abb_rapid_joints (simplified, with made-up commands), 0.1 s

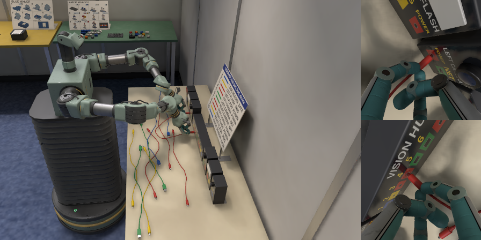R joints 101 31 -117 92 -131 62 54, 661 -171 52, 54 3 -84, -84 -5 -54, 14, tips 0 28 102, 7 5 144, -7 3 145. L joints 96 12 -109 84 -142 77 63, 662 24 54, 59 1 -81, 81 1 59, 15, tips 0 -28 101, 7 -6 145, -7 -6 145. Torso joints 295. Base. Camera 402 -1465 1127, 12 79 -60, 99 -13 4
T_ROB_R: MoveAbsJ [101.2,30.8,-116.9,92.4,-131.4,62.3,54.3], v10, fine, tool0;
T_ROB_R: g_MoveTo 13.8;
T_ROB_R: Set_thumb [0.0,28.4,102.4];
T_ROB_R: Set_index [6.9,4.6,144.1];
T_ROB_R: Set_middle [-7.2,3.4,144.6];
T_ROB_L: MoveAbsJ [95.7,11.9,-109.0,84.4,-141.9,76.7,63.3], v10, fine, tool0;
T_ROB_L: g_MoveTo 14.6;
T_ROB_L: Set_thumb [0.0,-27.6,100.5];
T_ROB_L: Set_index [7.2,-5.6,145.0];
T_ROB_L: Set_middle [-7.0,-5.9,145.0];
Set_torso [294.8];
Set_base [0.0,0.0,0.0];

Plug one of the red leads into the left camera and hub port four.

T_ROB_R: MoveAbsJ [100.8,30.3,-116.6,90.4,-130.2,61.8,52.8], v80, fine, tool0;
T_ROB_R: g_MoveTo 0.0;
T_ROB_R: Set_thumb [0.0,28.4,102.3];
T_ROB_R: Set_index [-2.1,1.1,138.3];
T_ROB_R: Set_middle [2.2,0.5,139.5];
T_ROB_L: MoveAbsJ [95.3,11.7,-108.9,82.7,-141.6,75.9,62.3], v80, fine, tool0;
T_ROB_L: g_MoveTo 0.8;
T_ROB_L: Set_index [-3.9,-1.6,138.6];
T_ROB_L: Set_middle [3.3,-2.8,139.5];
Set_base [-0.1,0.0,0.0];
